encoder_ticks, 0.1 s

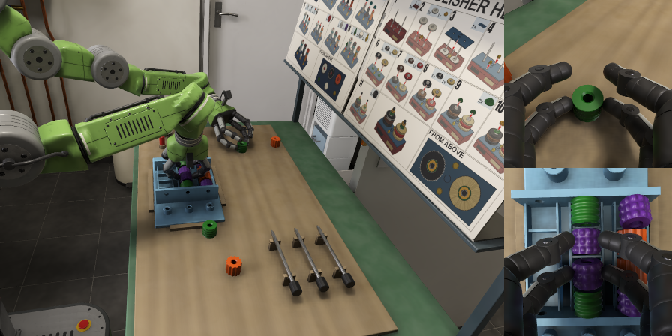R joints -17 -17 89 29 63 -112 57, 493 50 72, 0 47 -88, 100 0 0, 20, tips 18 -19 145, 18 17 145, -18 20 146, -18 -22 146. L joints 25 29 31 17 97 -97 20, 681 229 47, 45 -80 -40, -87 -50 0, 27, tips 18 21 147, 18 -22 147, -18 -22 147, -18 23 147. Torso joints 722. Base. Camera 424 -713 582, 25 80 -54, 97 -24 9
1851,1859,3063,2373,2768,773,2697,20,18,-19,145,18,17,145,-18,20,146,-18,-22,146,2337,2381,2403,2247,3153,939,2279,27,18,21,147,18,-22,147,-18,-22,147,-18,23,147,722,0,0,2048

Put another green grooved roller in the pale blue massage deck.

1850,1856,3065,2374,2761,770,2697,20,18,-19,145,18,17,145,-18,16,145,-18,-18,145,2337,2383,2399,2246,3151,942,2275,17,18,18,146,18,-18,146,-18,-18,146,-18,19,146,722,0,0,2048
